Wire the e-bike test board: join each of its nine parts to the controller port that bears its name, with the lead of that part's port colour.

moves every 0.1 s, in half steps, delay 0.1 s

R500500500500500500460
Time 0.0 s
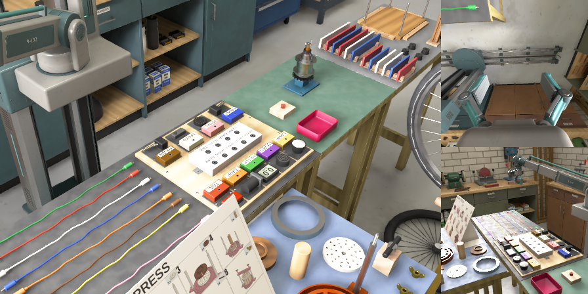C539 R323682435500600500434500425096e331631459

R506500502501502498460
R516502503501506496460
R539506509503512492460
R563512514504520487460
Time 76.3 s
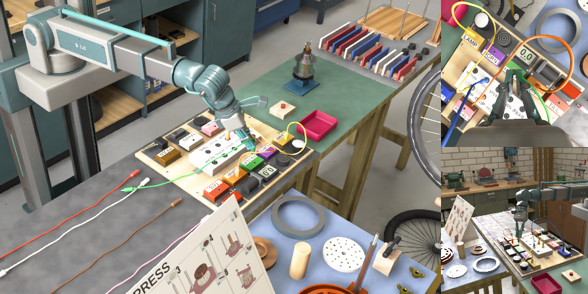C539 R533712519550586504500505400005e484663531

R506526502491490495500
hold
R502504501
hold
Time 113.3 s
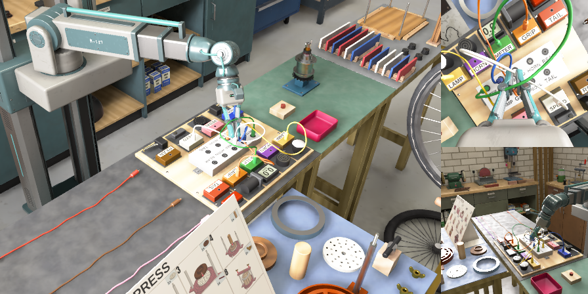C539 R522714536516588455405501468005e490666570

hold
R501504498501500498500
R501508496499500497500
R501512496499500497500
R499516497
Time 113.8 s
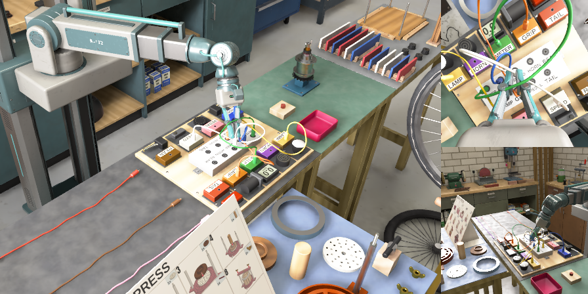C539 R522715536517588455405502468005e489667570

R498518499
R500520500
R500524500
R500526500
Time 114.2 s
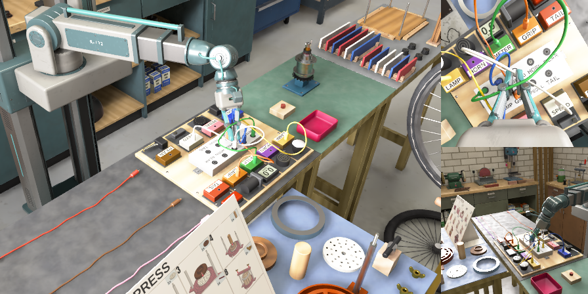C539 R522717536517587454405502468005e489669570

R500526500
hold
hold
hold
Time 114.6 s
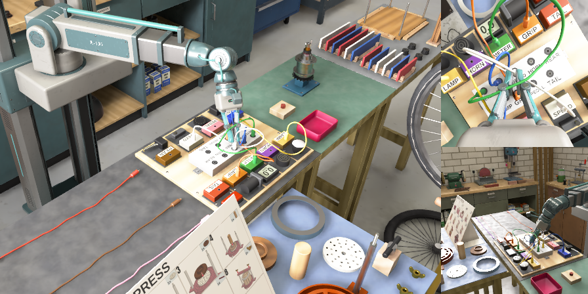C539 R522719536518587453405502468005e488670571

R501508498
R500500500
R500498500
hold
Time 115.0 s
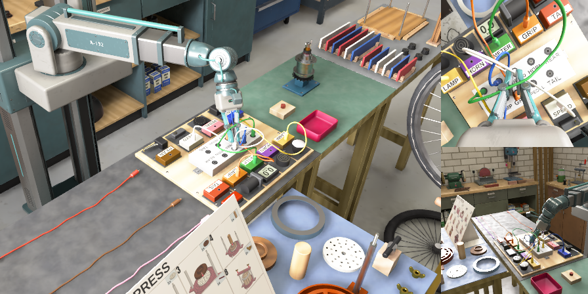C539 R522719536518587454405502468005e489670570

R500498500
hold
hold
R500498500500500500514
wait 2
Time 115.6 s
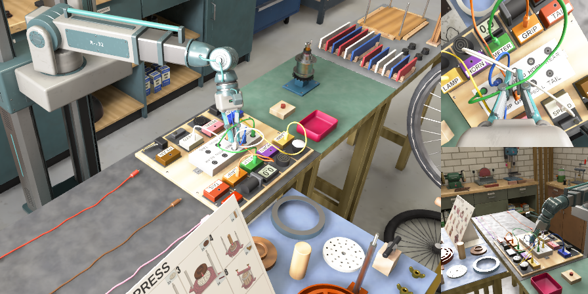C539 R522719535517588455405502468005e489670570

hold
hold
hold
R499494502
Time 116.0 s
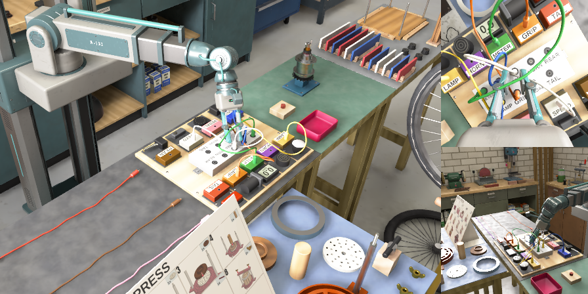C539 R522718535517588455405502468020e489669570

R497486508
R495470515
R489450526503500499500
R486426537507504498500
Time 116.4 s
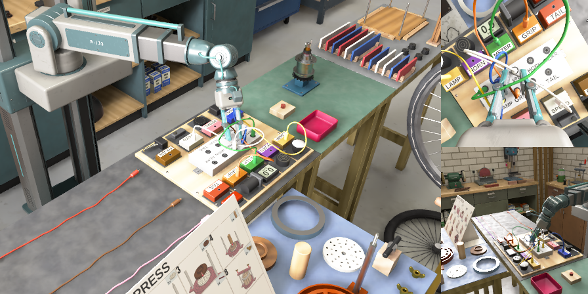C539 R522716537517588455405502468020e488667571

R481404546514508496500
R479390552523512495500
R476380555532516494500
R476376555538518494500
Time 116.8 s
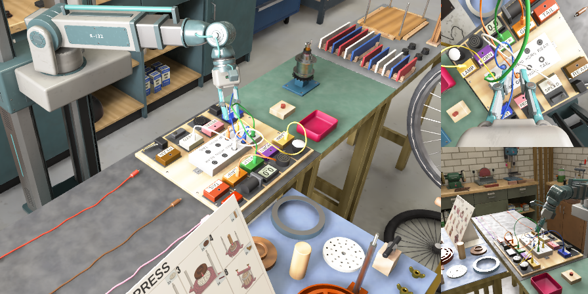C539 R519700544517590461404506472020e485653575

R474374553542520493500
R478384535543522491500
R481402506543522491500
R490428465545522492500
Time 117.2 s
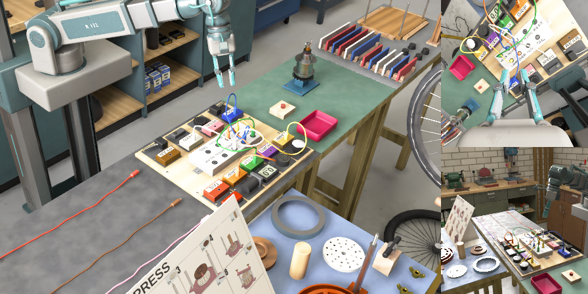C539 R514678553518596481402516486020e482632572

R497454419544522494500
R505478382544522494500
R508492360542522493500
R507504351543522491500
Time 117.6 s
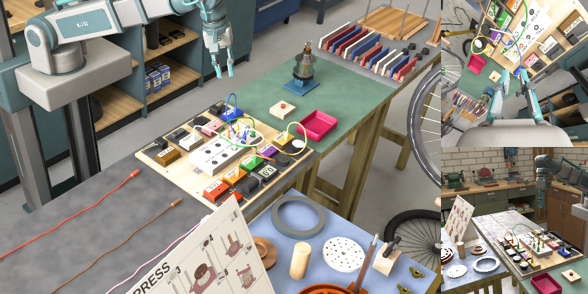C539 R513668542522597504403522505020e481623551

R503514351543522491500
R496532360541522490500
R488554370541522490500
R480578382541520490500
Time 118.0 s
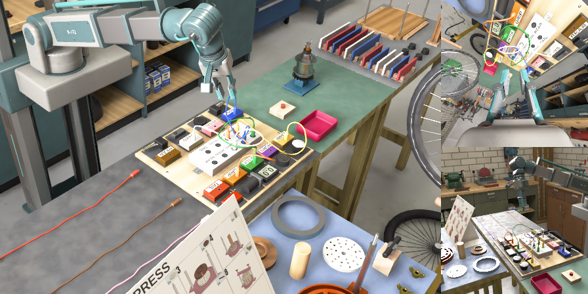C539 R514670516529592527406523524020e480626517

R470596391540520492500
R467606396540522492500
R464612400542522493500
R464612400543522491500
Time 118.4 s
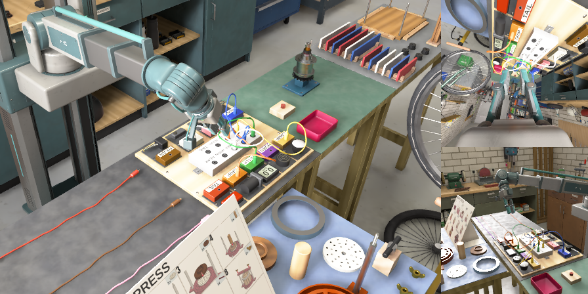C539 R509686496539581545411520541020e472645490

R463614401541522490500
R462614403540522492500
R464614406540522492500
R468606412538520494500
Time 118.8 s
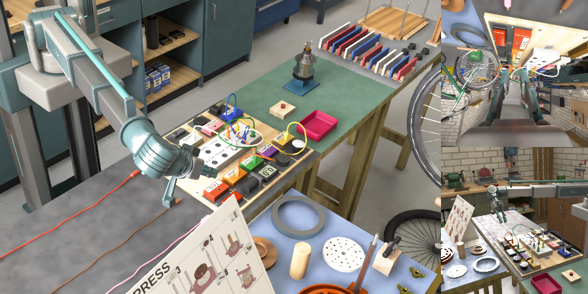C539 R503706478550564558419511557020e462670467

R472594425532516494500
R478572444522512497500
R486548466513508498500
R493526483506504500500
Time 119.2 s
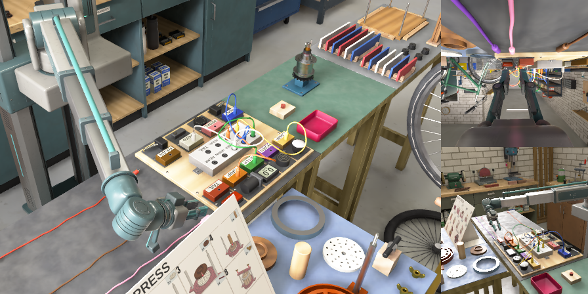C539 R498723465559549564426501567020e454693451

hold
hold
R500502500
hold
hold
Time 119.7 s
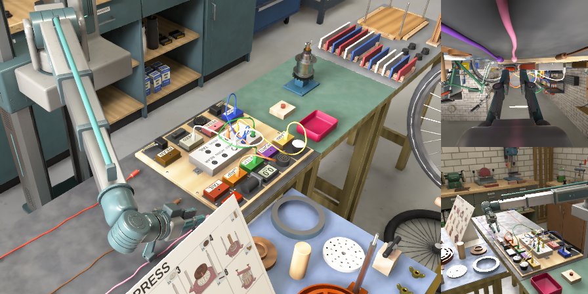C539 R497727462560547565427500568020e452697448

R504508506500500500493
R511518512
R514530515501500498500
R516534516
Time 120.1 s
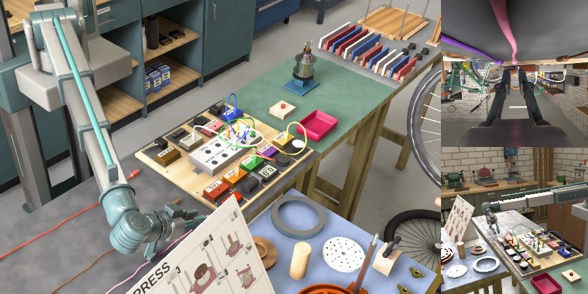C539 R498729464560547565427500568013e453698449

R511528512
R506520506
hold
hold
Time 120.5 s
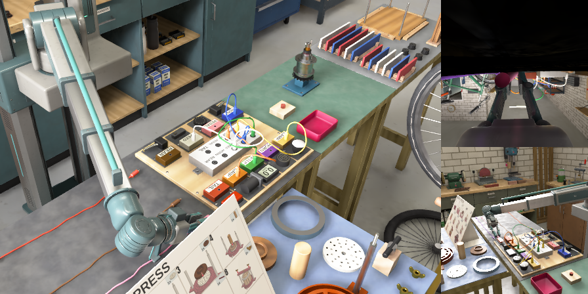C539 R500734465560547565427500568013e455703451

hold
R499500502500500500487
hold
hold
hold
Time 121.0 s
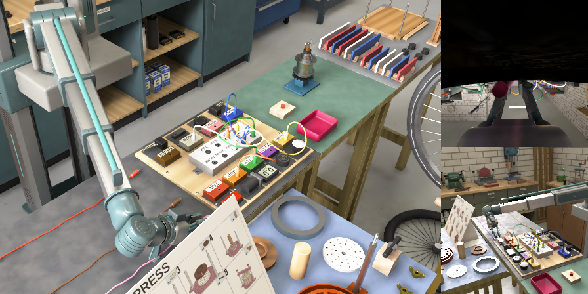C539 R500734466560547565427500568009e455703451

hold
hold
hold
hold
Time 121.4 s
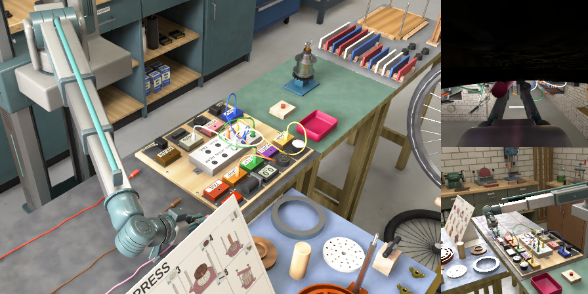C539 R500734466560547565427500568005e455703451

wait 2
R502492501498498499500
R501484504494496498500
R503466511487492494500
R503452522478486489500
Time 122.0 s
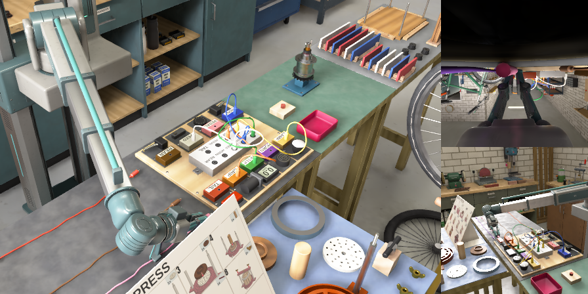C539 R500732466560548565426502567005e455702451

R503436535466478482500
R501430547457472477500
R496430558452468474500
R489434564451464471500
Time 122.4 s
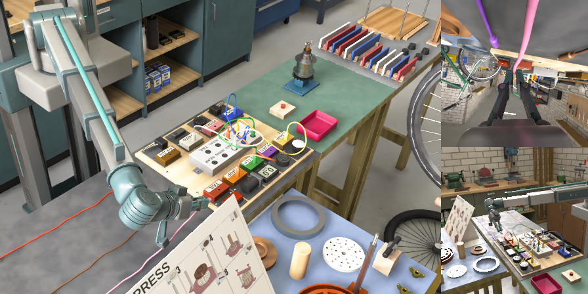C539 R500721472557555562419523554005e456690458

R482438568451460471500
R477440570450458473500
R478444575451458476500
R479444577452458474500
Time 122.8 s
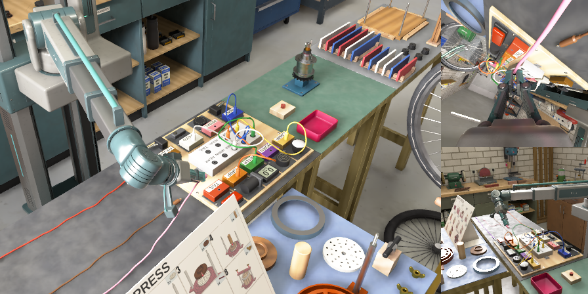C539 R497710484552564556416550522005e455675472

R481444578452456474500
R482446580452456474500
R488446582453454476500
R489446585453454476500
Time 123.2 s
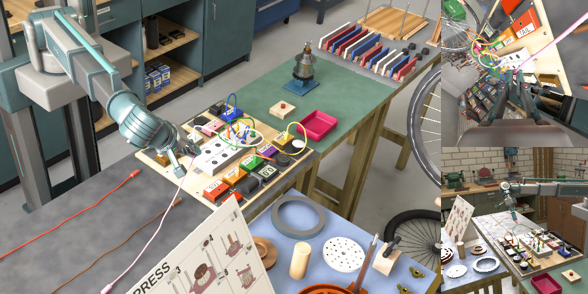C539 R494700499549572549425563483005e453663489

R493446586452454478500
R495446587454452479500
R500452584454452479500
R505462580456450479500
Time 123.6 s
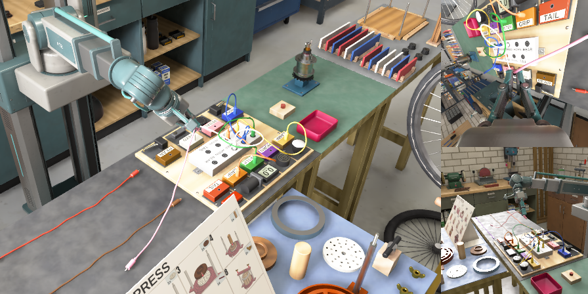C539 R492690514546579541444562445005e452651508

R513484570456450481500
R522508560456450481500
R531536546456450481500
R537558535455448483500
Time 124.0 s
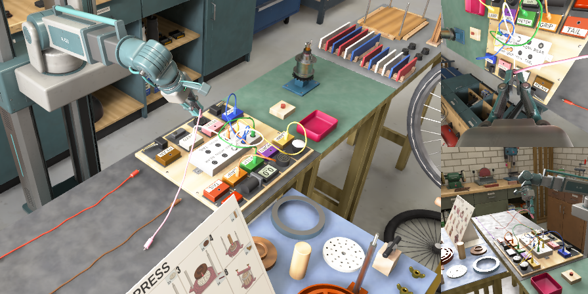C539 R495688526544584532472547416005e453646524

R539570528455448483500
R540576526456448486500
R538576525456450486500
R536574525458452488500
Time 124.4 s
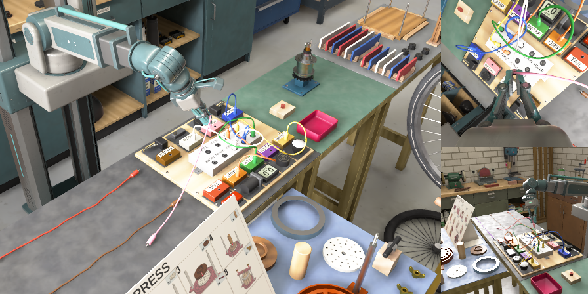C539 R502701531544587523505523403005e458654534

R529566520465460491500
R522556516473468493500
R514540509485480495500
R507526504491490497500
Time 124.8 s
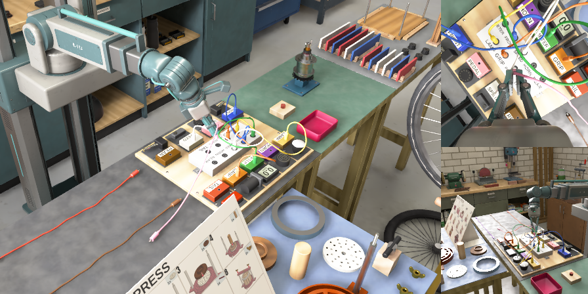C539 R507712535544588516530502404005e462663541

hold
R500504500
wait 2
R502502501501500498500
R501506503501500496500
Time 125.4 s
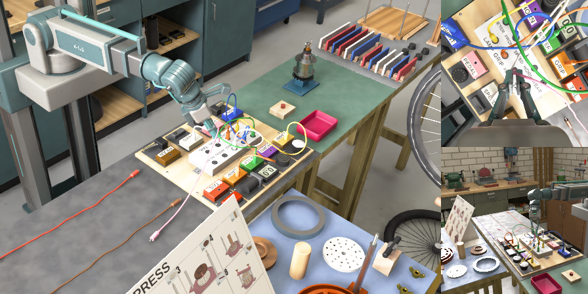C539 R508715535545588515532500405005e463666543

R501512503
R499516502
R500520500
R500520500
